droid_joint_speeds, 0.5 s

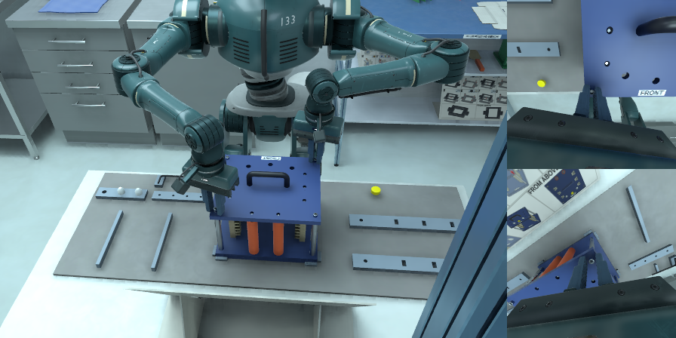R joints 93 15 -92 64 -87 90 -113, 569 -81 177, 0 0 -100, -32 -95 0, 18. L joints 96 44 -94 119 -86 87 -119, 385 145 177, 0 -1 -100, -23 -97 1, 9. Torso joints 445. Base. Camera 1233 100 901, -74 -10 -67, -10 99 -4

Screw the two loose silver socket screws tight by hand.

[-0.01, 0.00, 0.02, 0.00, -0.01, 0.01, -1.15, 0.84, -0.01, -0.02, 0.01, -0.02, 0.00, 0.02, -1.15, 1.00, 0.000, 0.000, 0.000, 0.000]
